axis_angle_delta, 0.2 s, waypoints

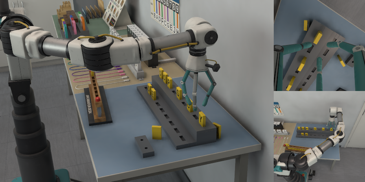R 650 -445 141, -2 1 -100, -100 0 2, 46, tips 0 -30 199, 25 15 199, -26 14 200. Base. Camera 141 -1666 813, 21 89 -42, 97 -25 -6

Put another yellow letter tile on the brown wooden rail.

position: 1.2 -1.9 -1.2; rotation: -0.79 -0.59 0.16 0.9; gripper: 4.6; thumb: 0.0 0.0 0.0; index: 0.0 -0.1 0.0; middle: 0.0 0.0 0.0
base: 0.0 0.0 0.0
